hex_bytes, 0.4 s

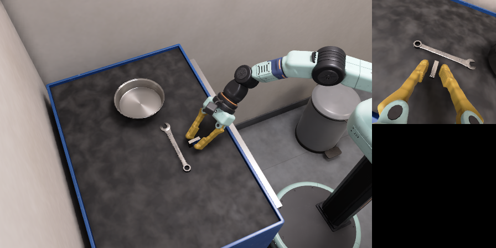R 26 877 522, -60 65 -47, -56 7 82, 26. Camera 899, 0 84 55, 100 0 0

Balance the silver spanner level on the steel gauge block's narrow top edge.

93C7C873C7026739637D7
